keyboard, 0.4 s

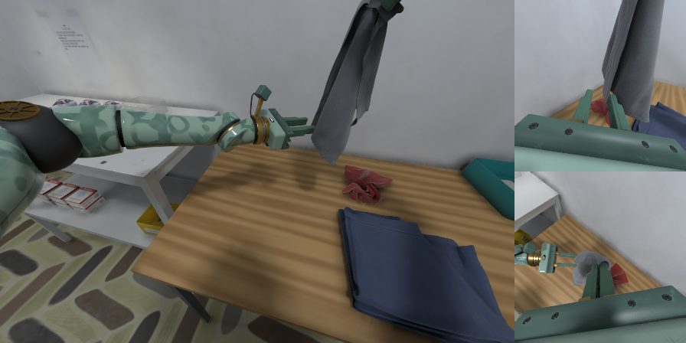R 211 -37 375, -6 74 67, 79 -37 48, 3. L 130 201 431, 93 8 35, 33 18 -93, 28. Base. Head 0 40. Camera 1263, 0 64 77, 100 0 0

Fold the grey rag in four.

L> d8 f1 w6
